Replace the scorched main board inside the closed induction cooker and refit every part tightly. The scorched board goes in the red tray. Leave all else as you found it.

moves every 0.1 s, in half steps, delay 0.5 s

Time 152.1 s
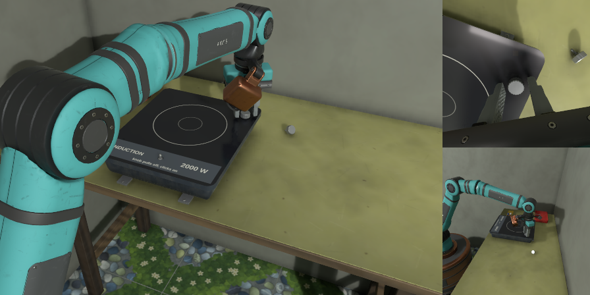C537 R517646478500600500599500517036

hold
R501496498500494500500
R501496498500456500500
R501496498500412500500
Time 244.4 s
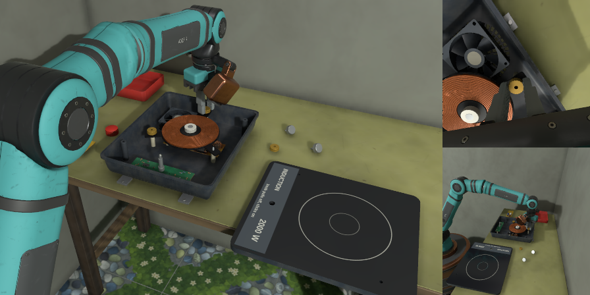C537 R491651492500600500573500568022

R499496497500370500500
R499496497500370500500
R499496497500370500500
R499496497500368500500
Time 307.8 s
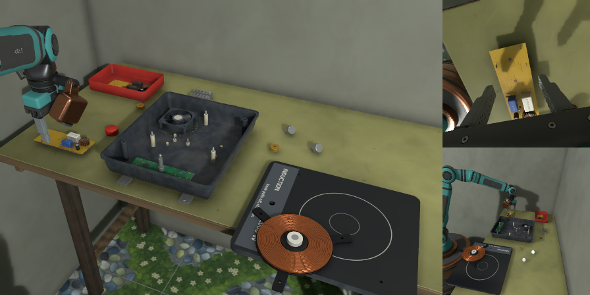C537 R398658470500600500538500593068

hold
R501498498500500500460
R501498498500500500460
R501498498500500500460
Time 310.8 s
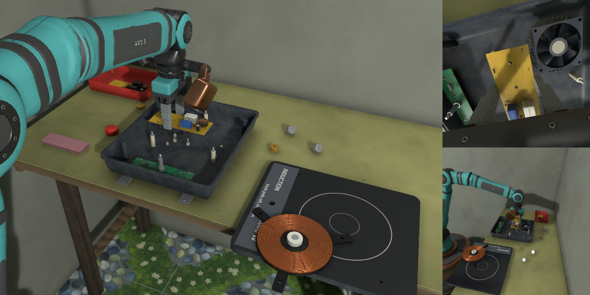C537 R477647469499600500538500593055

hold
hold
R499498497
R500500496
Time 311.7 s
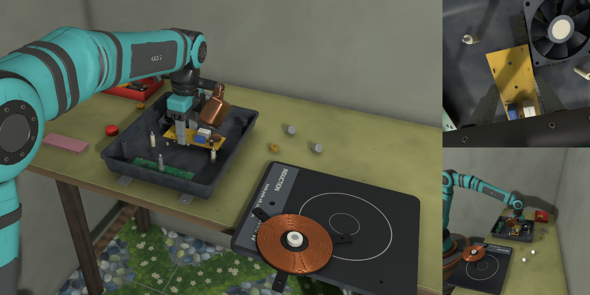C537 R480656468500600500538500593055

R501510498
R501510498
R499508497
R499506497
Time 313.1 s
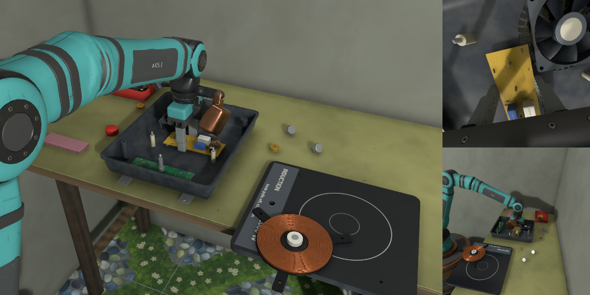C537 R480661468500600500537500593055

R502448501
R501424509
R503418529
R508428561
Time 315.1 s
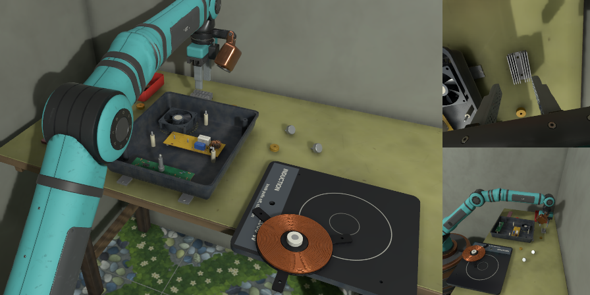C537 R488650526500600499537501593048

R501530496
R501542496
R501538498
R501530498
R501522498
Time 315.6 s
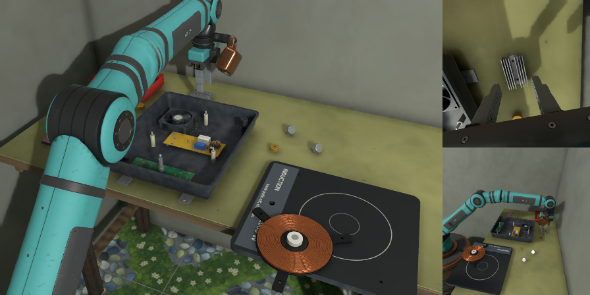C537 R489652527500600499537500593048

hold
hold
hold
R499496497
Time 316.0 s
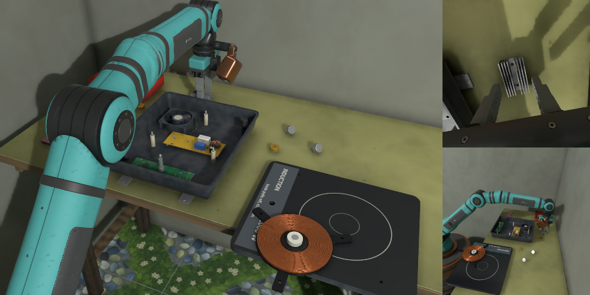C537 R489659527500600500537500593048

hold
R499498497500502500460
R501496498500502500460
R501496498500500500462
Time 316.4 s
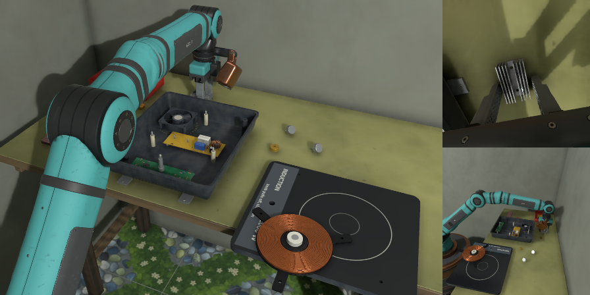C537 R489662527500600500537500593048

hold
R499488497
R499472497
R500448496
R498426488
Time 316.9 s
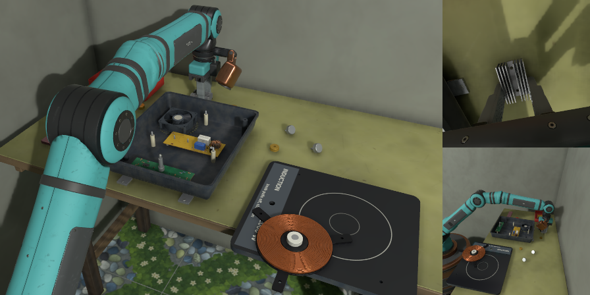C537 R489662527500600500538500593035

R495414470
R490416440
R484434410
R481456387
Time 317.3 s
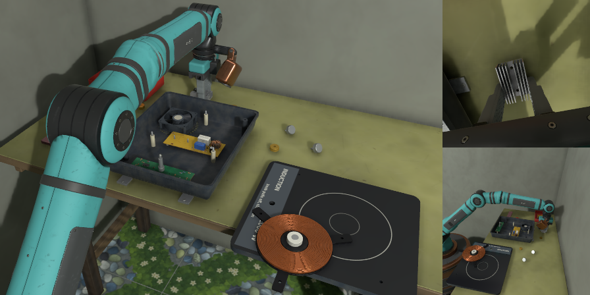C537 R489659527500600500537500593035

R479478375
R478490373
R478496373
R478496373
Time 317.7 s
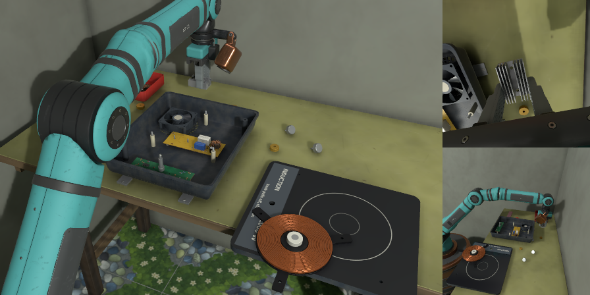C537 R487645518500600500537500593035

R480502373
R479510375
R481526391
R487544419
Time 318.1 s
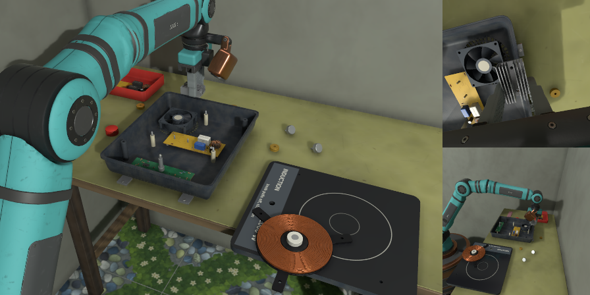C537 R483643497500600500537500593035

R491554451
R496550477
R499534491
hold
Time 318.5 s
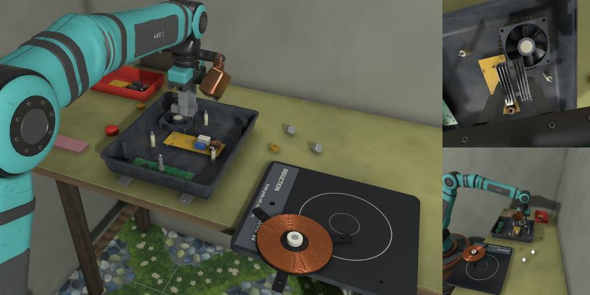C537 R479645475500600500537500593035

hold
R499496497
hold
hold
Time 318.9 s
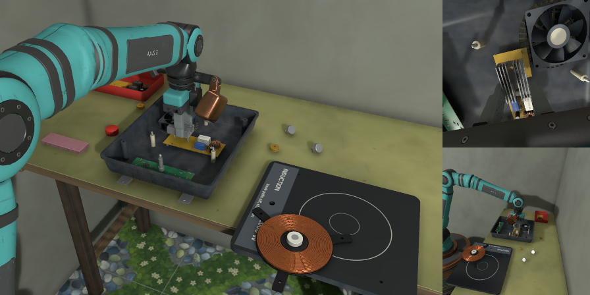C537 R478654469500600500537500593035

R499498497
R499500497500502500500
R499502497
R501506498
R501508498
R501510498
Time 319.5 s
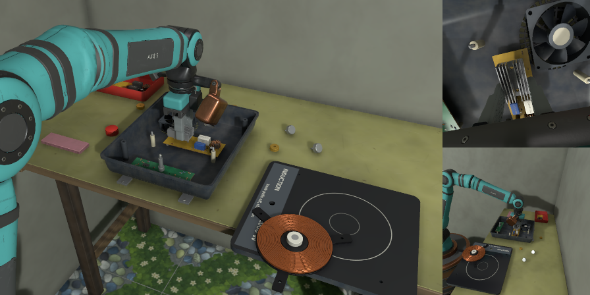C537 R478655469500600500537500593035

R499510497
R499510497
R499508497
R501504498
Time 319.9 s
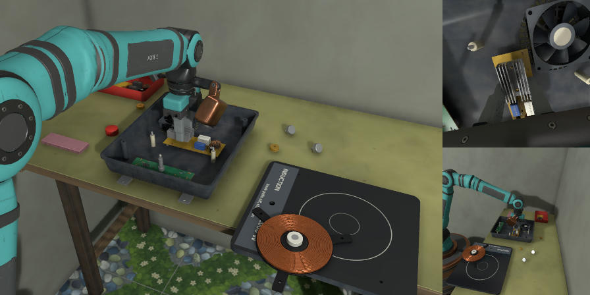C537 R478656469500600500538500593035

hold
hold
R499500497500500500511
hold
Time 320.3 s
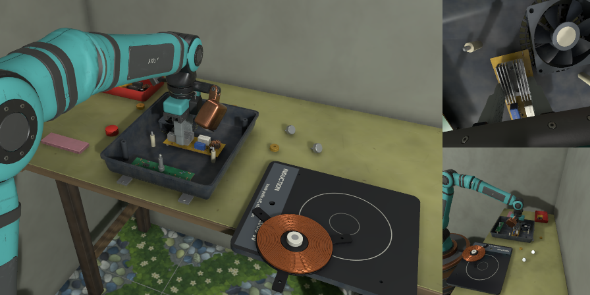C537 R478659469500600500538500593035

hold
R501496498
R501490498
R501474498
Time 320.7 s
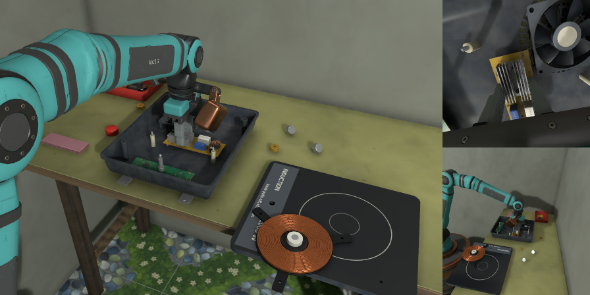C537 R478659469500600500538500593036

R501452496503498499500
R504424489503494497500
R510408474503488493500
R526414446505478487500
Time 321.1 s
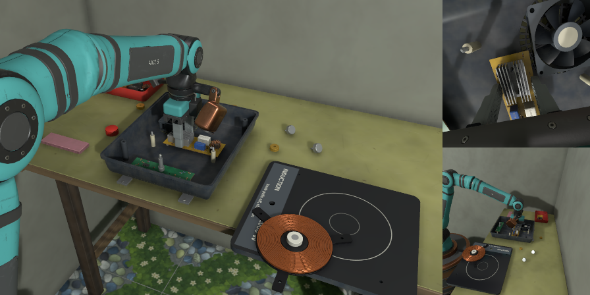C537 R478659469500600500538500593046

R539432419507472483500
R551458395510464480500
R557480385509460478488
R558492381510456474500
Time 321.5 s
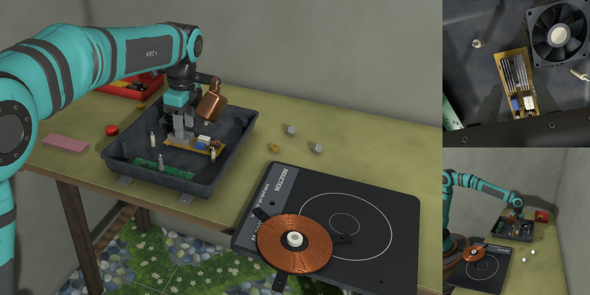C537 R479650468501600501536499593046

R558496381511454472500
R558494381512452470500
R558494381512450470500
R558494381513448468500
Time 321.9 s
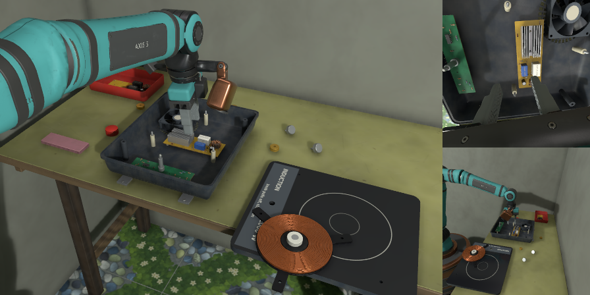C537 R487640451512599507514491599036

R556496382513446468500
R556494382513446468500
R555494384514448469500
R551494389514452471500
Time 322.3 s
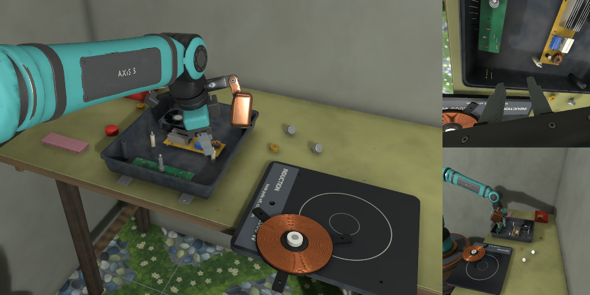C537 R496639433523596518487485598034

R549494395511454472500
R546494400510458474500
R544494401510460474500
R545496399510462476500
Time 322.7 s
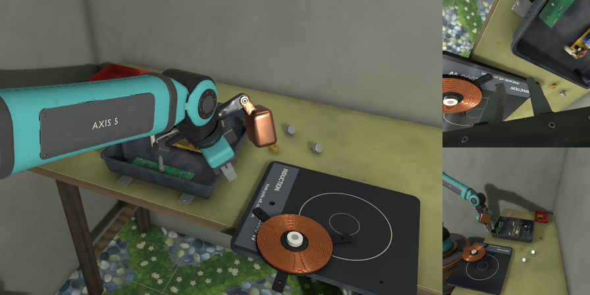C537 R506639412532588535452483586034

R544496395507462477500
R547502394507462477500
R544514395508466480500
R539528408507472483500
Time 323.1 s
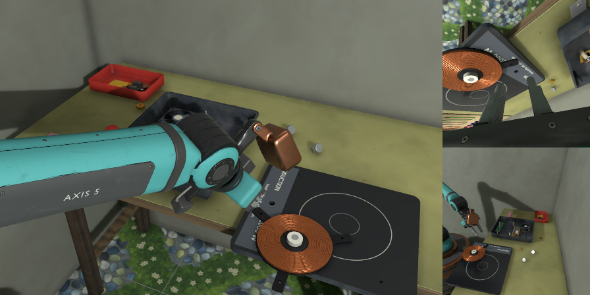C537 R516638391533578553426487566034

R529544434504480489500
R516546461501488492500
hold
R500512496
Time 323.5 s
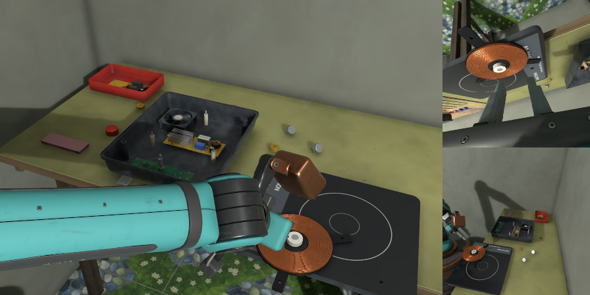C537 R524639372530571564412496546034

R498500499
hold
hold
hold
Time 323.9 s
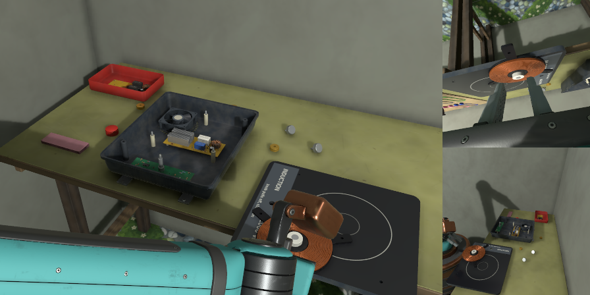C537 R528646363528568568407500538034

hold
R497498501
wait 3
R498518499
R500538500
R500556500
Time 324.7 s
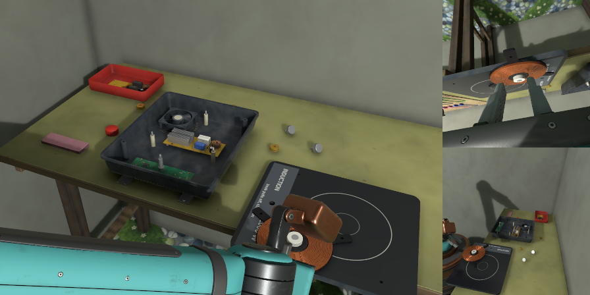C537 R528646363528568568407500538034

R501560503500502500500
R503552508
R506544513
R505532515
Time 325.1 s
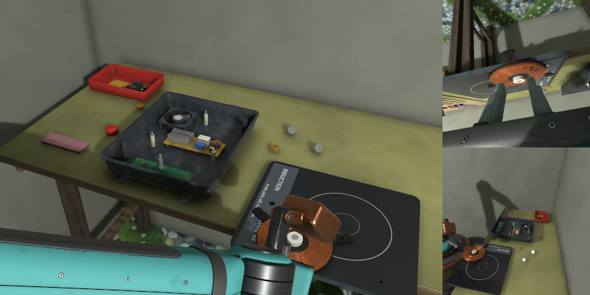C537 R528648363528568568407500538034

R503520514
R501510509
hold
hold
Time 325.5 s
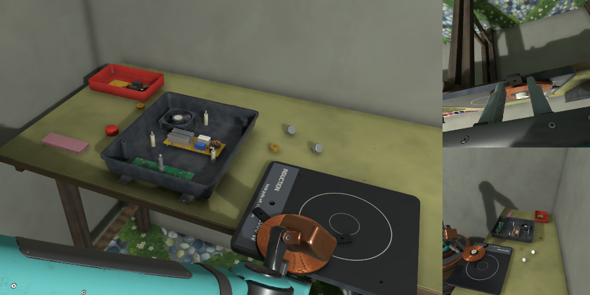C537 R528658364528568568408500539034

hold
R498498499500500500466
hold
hold
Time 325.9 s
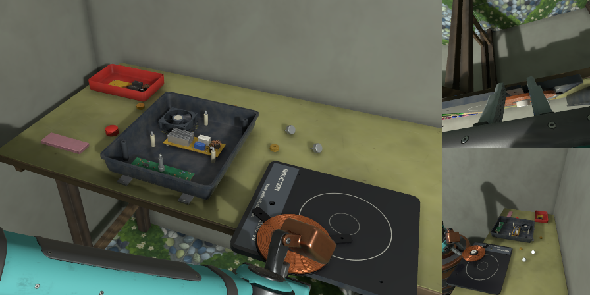C537 R529662367528568568408500539034

hold
R498496499
R498484499
R497470501
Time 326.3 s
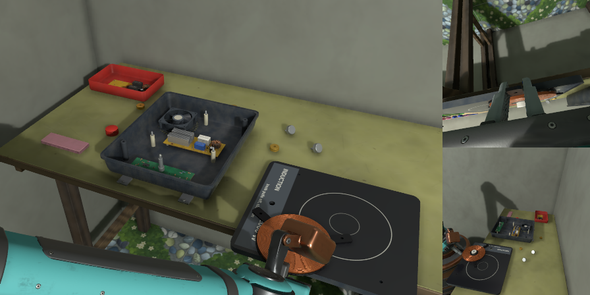C537 R529662367528568568408500539020

R494446504500504500500
R487426512503510499500
R470412531503516499500
R453410552505522498500
R439430572503524497500
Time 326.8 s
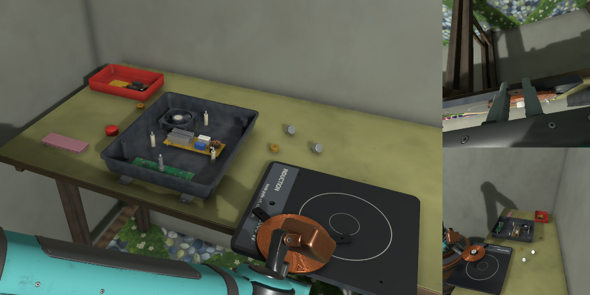C537 R529662367528569567408500539020

R432454583503524497500
R434476584503522499500
R442486574504520500500
R448494565504518500500
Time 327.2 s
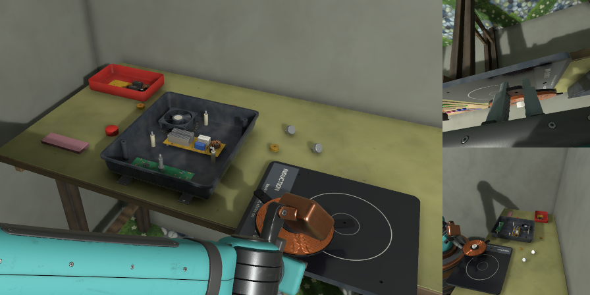C537 R525648372534569564412500547020

R450496560504518500500
R452496561503518499500
R453496559502518501500
R455496559503516499500
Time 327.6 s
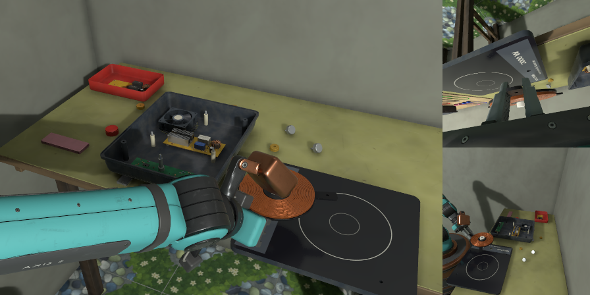C537 R514642386544569558420501560020

R455496559503516499500
R452494565503520499500
R446494575503524499500
R440496586503526499500
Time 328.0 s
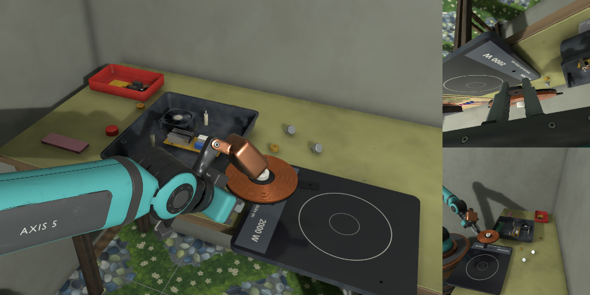C537 R506642397550569553427501569020

R432496600503530499500
R425496612503534499500
R421496621503536499500
R420496625503536499500
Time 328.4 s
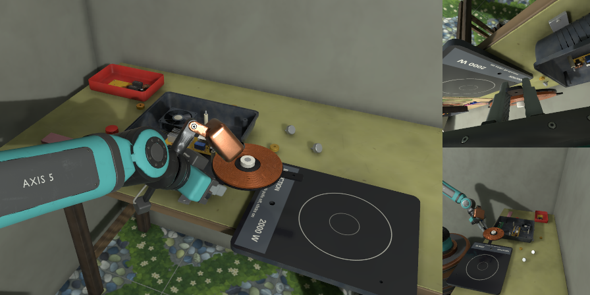C537 R498642409556569546437500577020

R420496623503534499500
R423496622503532499500
R426502621502528501500
R429506618502526501500
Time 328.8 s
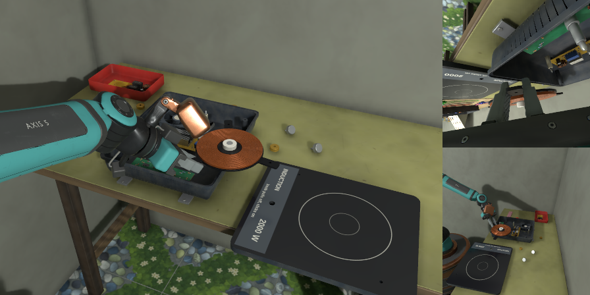C537 R485642428565568533454500589020

R438520600501522498500
R452534578501518498500
R471542545
R488540519
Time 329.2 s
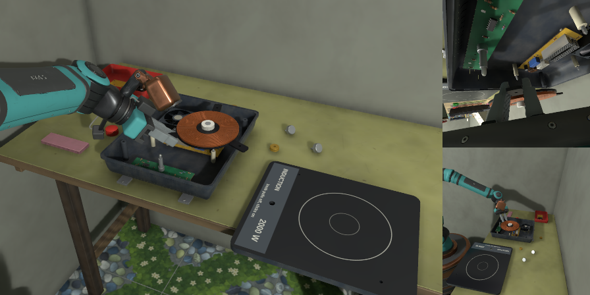C537 R473642448570568521472500596020

R499526502
hold
hold
hold
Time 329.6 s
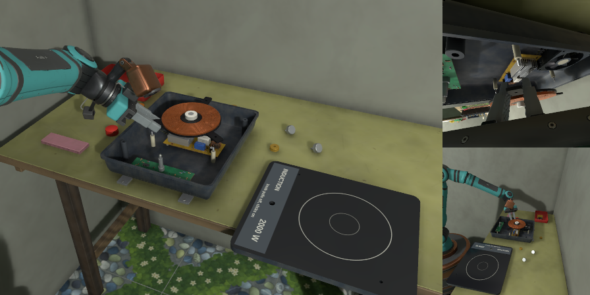C537 R462648466572568511485500599020

R499494497499502497500
hold
R501496498
R503496497
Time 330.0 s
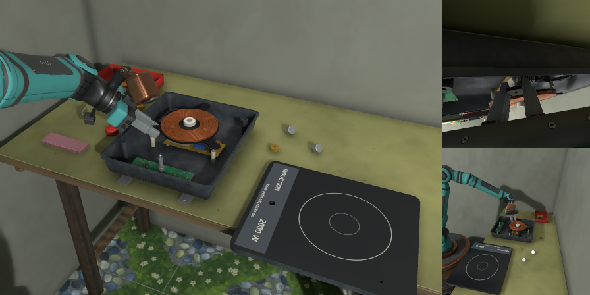C537 R462652467572569511485499599020

R503498497501502498500
R503502497
R501506498
R501508498
R499508497
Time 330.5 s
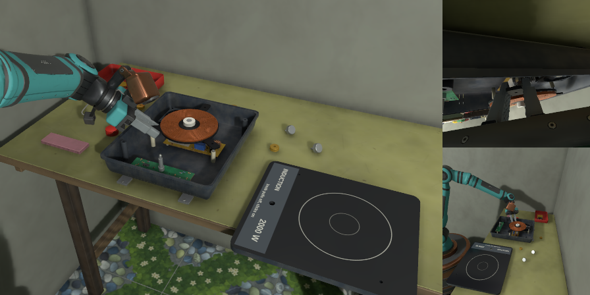C537 R462652467572568510486500599020

R499510497
R499510497
R501508498
R501506496
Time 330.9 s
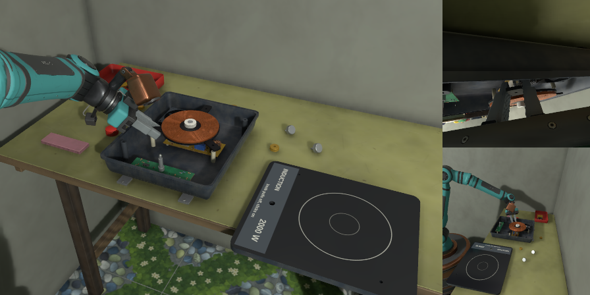C537 R462653467572569509487500599020

R501504496
hold
hold
R499496497
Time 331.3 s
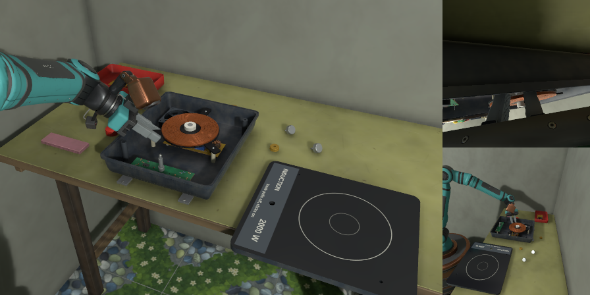C537 R462656467572568510487500599020

hold
hold
hold
R501498498500500500512
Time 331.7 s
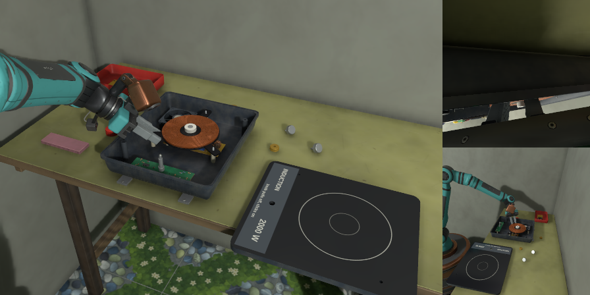C537 R462656467573568510487500599020

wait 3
R499496497
R491486496
R483472495
R478448496
R479430498
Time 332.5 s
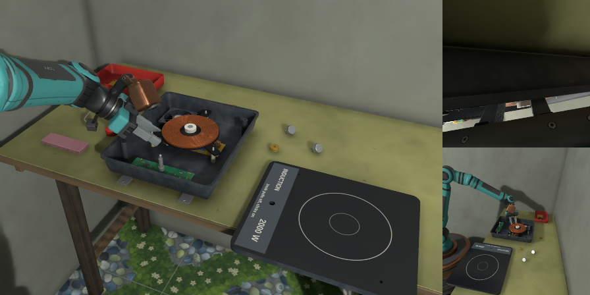C537 R462657467573568510487500599032

R480426518493486506500
R480436544484468513504
R480460567475452520500
R478478577471442523500
R476492576471438525500
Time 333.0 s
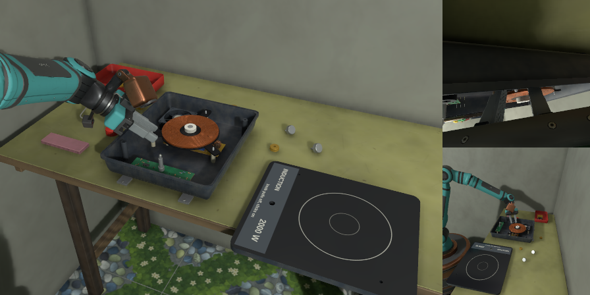C537 R460651467573568510487500599032

R476496570472436527500
R477500568470436527500
R477500564470436527500
R477502564470436527500
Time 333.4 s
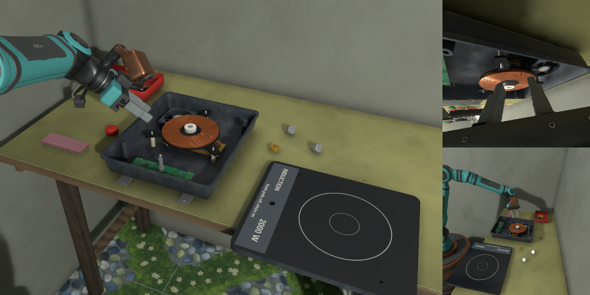C537 R456642473566574515471507596036

R475502561470436527500
R477504562470438527500
R477506562470438527500
R476514566470438527500
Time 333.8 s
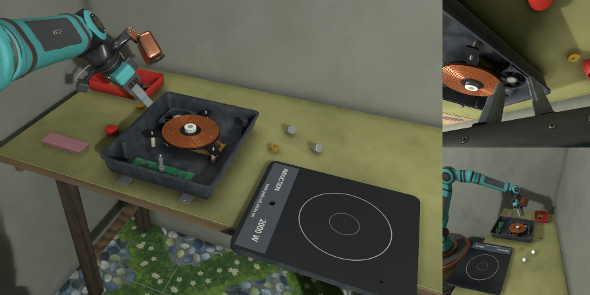C537 R452641488543588521432517571036

R475526568473438526500
R480540555477450521500
R488548536483464515500
R492536514490480509500
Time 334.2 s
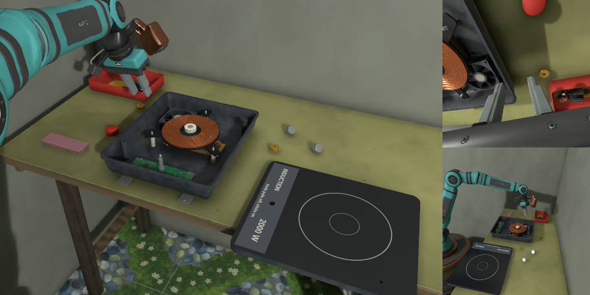C537 R448642500521597515408514537036

R497518503
hold
hold
hold
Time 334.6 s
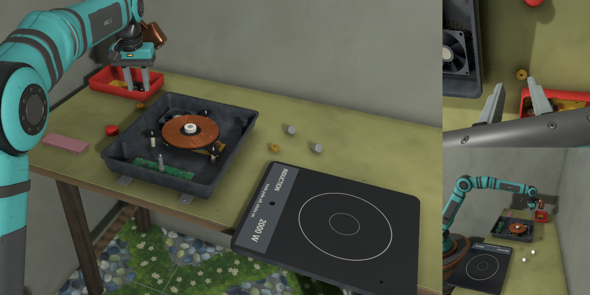C537 R444648512503600502400503501036

hold
hold
hold
R501496496
